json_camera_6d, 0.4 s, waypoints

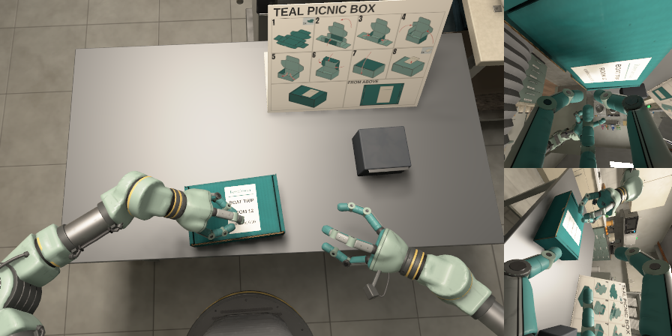R 174 130 826, -86 -35 36, 13 -84 -52, 90, tips 0 -53 147, 46 27 147, -46 27 147. L -43 118 882, 71 28 64, -21 -79 58, 19, tips 0 19 147, 14 -8 146, -15 -9 147. Base. Camera 1016, 0 -25 -97
{"right": {"position": [0.174, 0.130, 0.826], "rotation": [-0.492, 0.404, -0.771, 0.126, -0.844, -0.522], "gripper": 0.090, "thumb": [0.000, -0.053, 0.147], "index": [0.046, 0.027, 0.147], "middle": [-0.046, 0.027, 0.147]}, "left": {"position": [-0.043, 0.118, 0.882], "rotation": [-0.672, 0.542, 0.504, -0.206, -0.791, 0.576], "gripper": 0.019, "thumb": [0.000, 0.019, 0.147], "index": [0.014, -0.008, 0.146], "middle": [-0.015, -0.009, 0.147]}, "base": [0.000, 0.000, 0.000]}

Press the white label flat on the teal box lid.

{"right": {"position": [0.174, 0.131, 0.825], "rotation": [-0.493, 0.404, -0.771, 0.125, -0.843, -0.522], "gripper": 0.090, "thumb": [0.000, -0.053, 0.147], "index": [0.046, 0.027, 0.147], "middle": [-0.046, 0.027, 0.147]}, "left": {"position": [-0.144, 0.115, 0.842], "rotation": [-0.672, 0.541, 0.505, -0.202, -0.791, 0.577], "gripper": 0.038, "thumb": [0.000, 0.025, 0.147], "index": [0.022, -0.013, 0.146], "middle": [-0.022, -0.013, 0.147]}, "base": [0.000, 0.000, 0.000]}
